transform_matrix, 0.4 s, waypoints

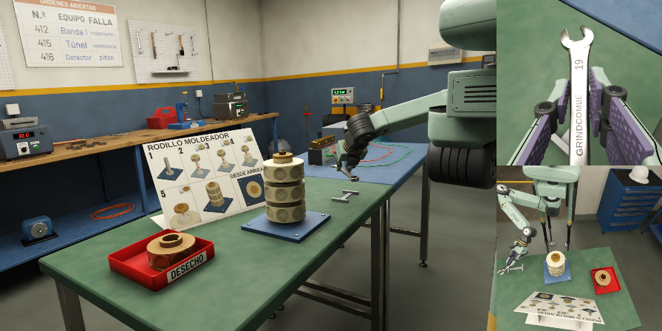R 680 -226 918, 61 -48 -63, -62 -79 1, 20. Base. Camera -29 759 1213, 77 -60 -22, -63 -77 -8
matrix: 0.498 -0.619 0.608 0.680 -0.385 -0.786 -0.484 -0.226 0.777 0.007 -0.629 0.918; gripper: 0.020
base: 0.000 0.000 0.000

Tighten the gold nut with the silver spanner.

matrix: 0.617 -0.209 0.759 0.669 -0.131 -0.978 -0.163 -0.199 0.776 0.001 -0.630 0.957; gripper: 0.000
